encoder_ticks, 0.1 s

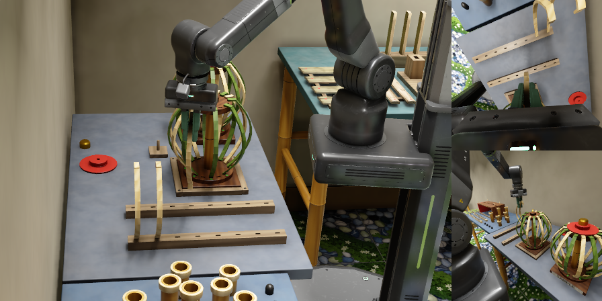R joints -42 37 81 -1 63 -43, 485 297 988, 0 -2 -100, 100 -7 0, 10. Torso joints 471. Base. Camera 410 1807 1742, 0 -89 -46, -100 -2 5
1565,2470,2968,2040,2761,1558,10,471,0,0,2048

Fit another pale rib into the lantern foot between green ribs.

1617,2438,3045,2049,2716,1559,0,470,0,0,2048
